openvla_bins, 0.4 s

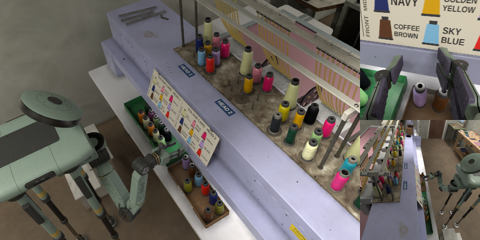R -14 142 1618, 70 -32 64, 70 51 -51, 54. Base. Camera 1561, -7 -66 -75

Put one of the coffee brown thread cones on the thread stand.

135 199 160 129 142 144 114 128 128 128
